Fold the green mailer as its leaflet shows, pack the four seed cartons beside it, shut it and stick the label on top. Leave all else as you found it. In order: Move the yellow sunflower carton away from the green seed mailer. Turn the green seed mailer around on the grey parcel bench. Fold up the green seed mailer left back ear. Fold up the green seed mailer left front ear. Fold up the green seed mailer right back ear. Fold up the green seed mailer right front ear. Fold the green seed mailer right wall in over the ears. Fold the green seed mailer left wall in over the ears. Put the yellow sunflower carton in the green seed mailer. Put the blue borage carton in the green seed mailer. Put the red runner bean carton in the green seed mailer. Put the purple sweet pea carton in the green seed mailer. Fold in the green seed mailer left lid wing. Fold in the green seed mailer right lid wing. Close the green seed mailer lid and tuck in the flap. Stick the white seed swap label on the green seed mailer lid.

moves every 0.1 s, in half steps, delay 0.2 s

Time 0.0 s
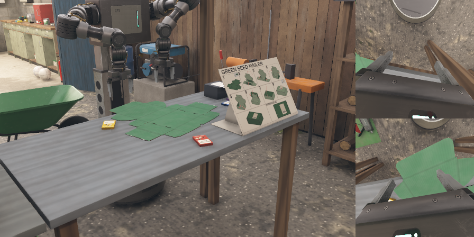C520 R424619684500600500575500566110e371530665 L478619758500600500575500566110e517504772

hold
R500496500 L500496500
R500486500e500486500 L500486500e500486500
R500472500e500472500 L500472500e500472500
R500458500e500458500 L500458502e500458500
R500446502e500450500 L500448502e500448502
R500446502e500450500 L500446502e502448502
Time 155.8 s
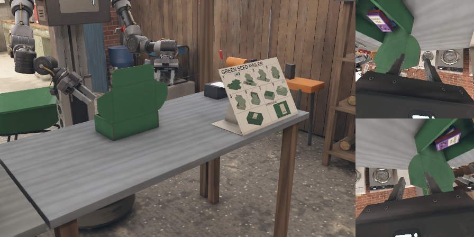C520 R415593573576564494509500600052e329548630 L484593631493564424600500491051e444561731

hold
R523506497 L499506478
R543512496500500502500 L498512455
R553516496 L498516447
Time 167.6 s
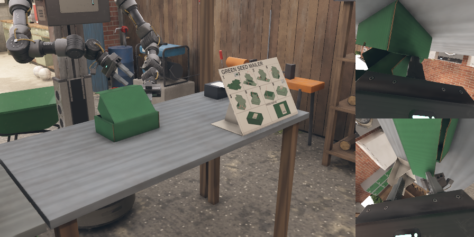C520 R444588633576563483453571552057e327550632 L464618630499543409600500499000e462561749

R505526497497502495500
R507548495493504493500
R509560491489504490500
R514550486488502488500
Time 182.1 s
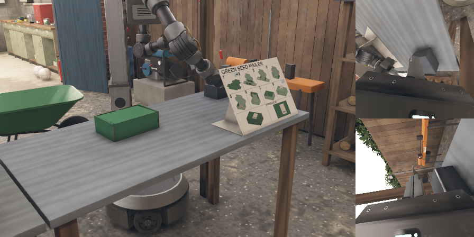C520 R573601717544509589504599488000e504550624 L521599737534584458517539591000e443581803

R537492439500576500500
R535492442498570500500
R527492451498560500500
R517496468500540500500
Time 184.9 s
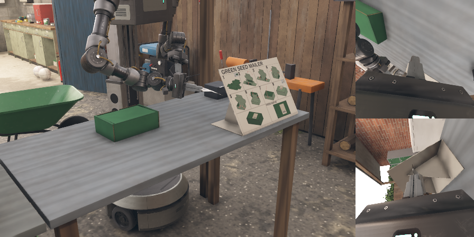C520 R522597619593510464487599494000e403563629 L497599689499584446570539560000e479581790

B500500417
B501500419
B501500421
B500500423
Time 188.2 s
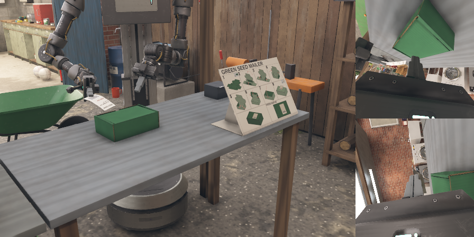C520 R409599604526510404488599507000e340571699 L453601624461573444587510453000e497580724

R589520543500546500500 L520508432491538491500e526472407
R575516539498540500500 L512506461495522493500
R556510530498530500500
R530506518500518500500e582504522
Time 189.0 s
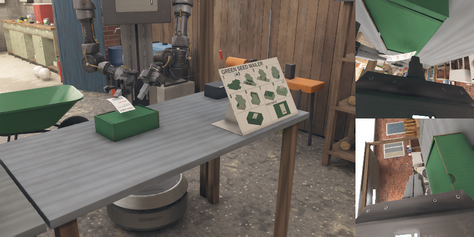C520 R429604614490510401491599511000e385581711 L457603609452572450572500430000e501575705

R502510500
R502522502
R500530500
R500532500 L496502497
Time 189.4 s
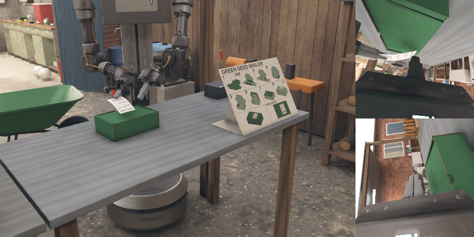C520 R430605614490510401491599510000e386581711 L457603609452572450572500430000e501575705

R500532500505500505500 L478510485
R500530500511500510500 L458522470
R498530500512500512500 L434538456
R498526500513500510500 L428552451e497474449
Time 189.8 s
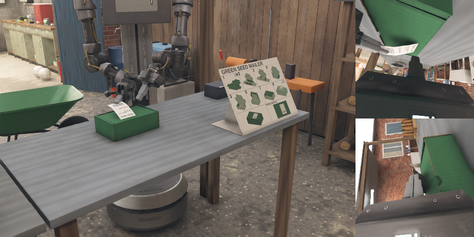C520 R430612614490513401488598514000e388581711 L453605606452572450572500430000e500574703

R500518500509500507500 L447558462e504478456
L479556481
L496546497
L502530502
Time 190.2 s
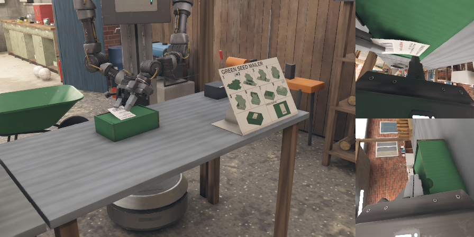C520 R429616614489518402483597519000e389581711 L442615599452572451571500430000e500570696

L502516502
hold
hold
hold
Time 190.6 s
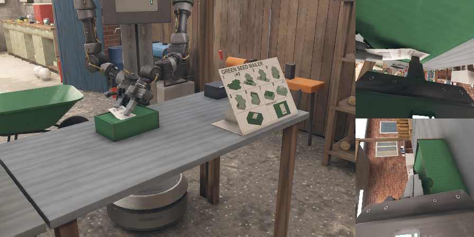C520 R430615614489518402483597519000e389581710 L442618599451571449572500430000e500570695

R500500502500498500513
hold
hold
hold
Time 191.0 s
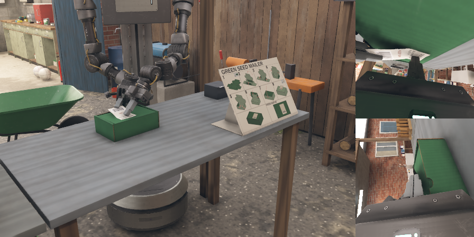C520 R430615614489518402483597519005e389581710 L442618599451571449572500430000e500570695

hold
R498496500
R493492503
R477490517
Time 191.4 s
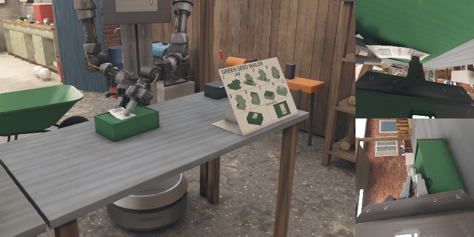C520 R430615615490518402483597519013e388581711 L442618599451571449572499430000e500570695

R456488528500498500537 L502512502
R420480519500482500500 L500498502
R395466497500464500500 L497484506
R382458477500452500500 L483478520
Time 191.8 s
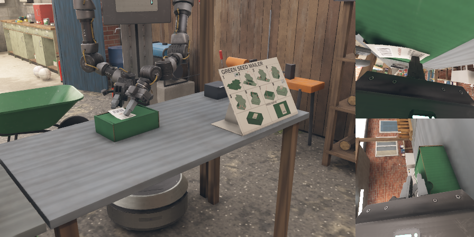C520 R424613619491518402483597519019e382582713 L442618599451571449572500430000e500570695

R388456467500450500500e278416445 L469484532e499510522
R408462468500458500500e322410444 L471504532e508508515
R433472476500468500500 L485520520e509504507
R466484485500480500500 L497530510e504502503
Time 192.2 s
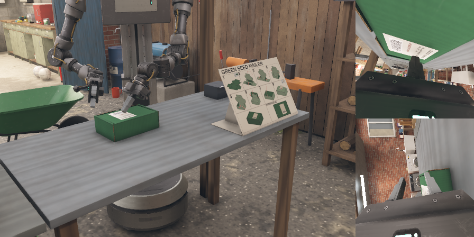C520 R402605614521518404478597513050e342573709 L438615603452572450572500430000e499571698

R487494494 L499524504
L497496504
L495476509
L479462521
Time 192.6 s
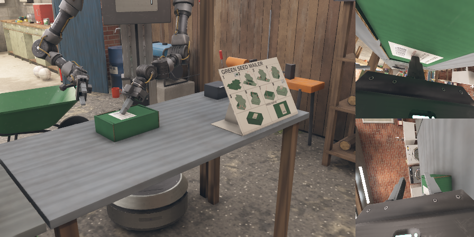C520 R395602612532518407476597511050e325562703 L437618605451571450572500430000e501572699

L467466536
L468492540
L478516527
L488532514
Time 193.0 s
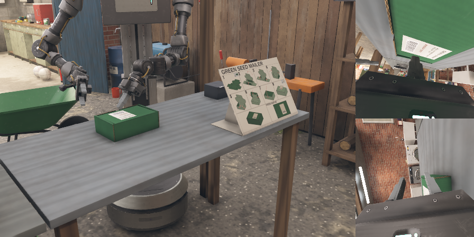C520 R395602612532518407476597511050e325562703 L432613611452572450572500430000e499574703

L497532504
L502530500
L502522500
L500516502
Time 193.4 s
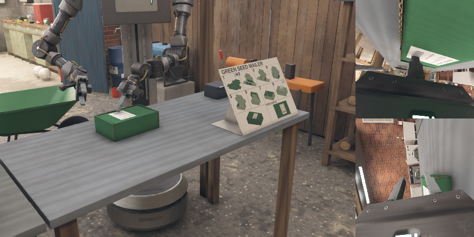C520 R395602612532518407476597511050e325562703 L430619613452572450572500430000e499574705

hold
hold
hold
hold
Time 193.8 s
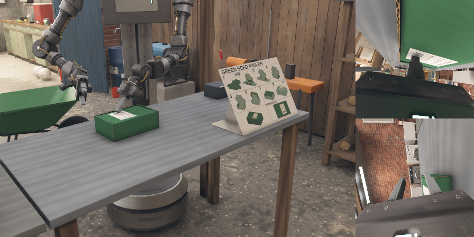C520 R395602612532518407476597511050e325562703 L430619613451571449572499430000e499574705

R498500498
R499500496
hold
hold
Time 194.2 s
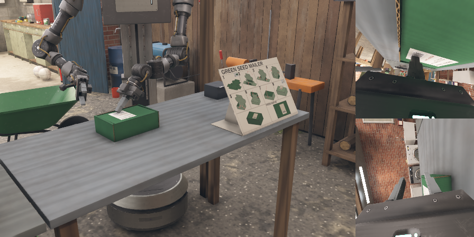C520 R395602612532518407476597511050e325562703 L430619613451571449572499430000e499574705

hold
L502494502
L505472507504500499540
L522444517502496500540
L543430537500490500540
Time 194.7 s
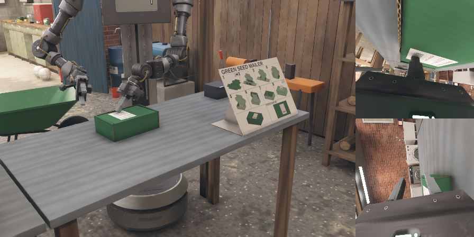C520 R395602612532518407476597511050e325562703 L430618613452572450572500430000e499574705

L566440558500486500540
L579458568500482500540
R500500500 L587470571500482500526
L587472571500482500500
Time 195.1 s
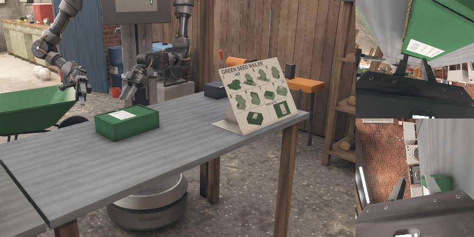C520 R395602612532518407476597511050e325562703 L440606621455572447576500436041e502578713

L585474571500482500500
L577476566500482500500
L563480554500486500500
L549484541500490498500
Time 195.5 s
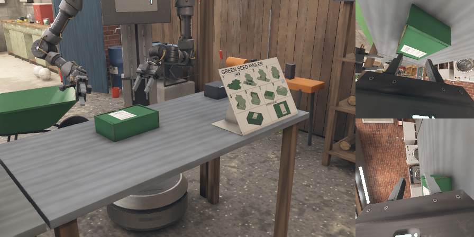C520 R395602611532518407476597511050e325562703 L458600636463572441585500447060e512581734

L527492522500494500500
hold
hold
hold
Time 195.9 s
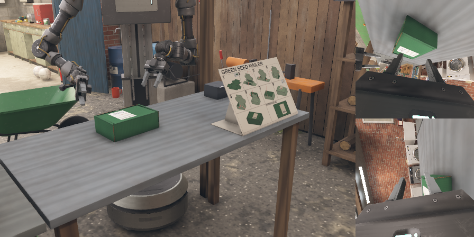C520 R395602612532518407476597511050e325562703 L465598642466572439587500451060e514582740

hold
hold
hold
hold
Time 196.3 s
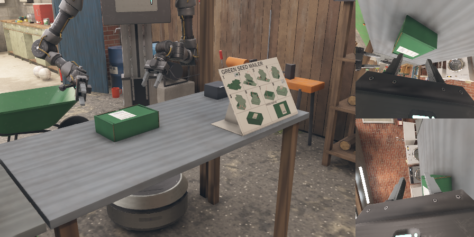C520 R395602612532518407476597511050e325562703 L465598642466572439587500451060e514582740

hold
hold
hold
hold
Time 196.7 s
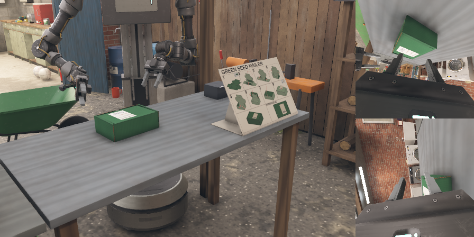C520 R395602612532518407476597511050e325562703 L465598642466572439587500451060e514582740

done
